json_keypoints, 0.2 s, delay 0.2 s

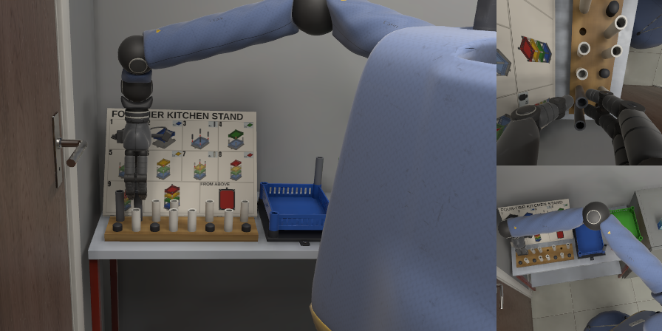R 857 220 104, -6 2 -100, -91 40 6, 18, tips 0 -21 176, 15 20 178, -15 19 178. Camera -477 667 641, 82 -47 -31, -48 -87 5
{"arm": {"points": [863.9, 217.5, 223.7, 874.6, 212.7, 102.7, 839.7, 228.0, 105.1], "thumb": [0.0, -21.2, 176.1], "index": [15.2, 20.1, 177.8], "middle": [-15.2, 19.0, 178.3]}}

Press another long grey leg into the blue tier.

{"arm": {"points": [863.4, 217.8, 215.1, 865.9, 216.8, 94.7, 847.7, 224.8, 95.9], "thumb": [0.0, -18.3, 177.1], "index": [15.2, 12.3, 178.4], "middle": [-15.2, 11.4, 178.1]}}
